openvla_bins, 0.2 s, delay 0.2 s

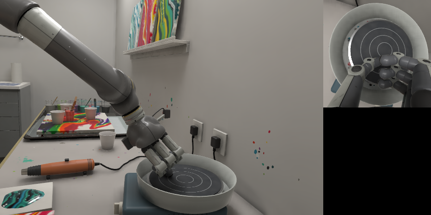R 16 182 678, 49 84 22, 44 -2 -90, 0, tips 0 0 176, 30 14 132, 0 15 132, -30 14 132. Camera 391, 6 -99 -16

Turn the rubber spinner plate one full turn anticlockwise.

128 128 125 128 128 128 0 128 128 128 128 128 128 128 128 128 128 128 128
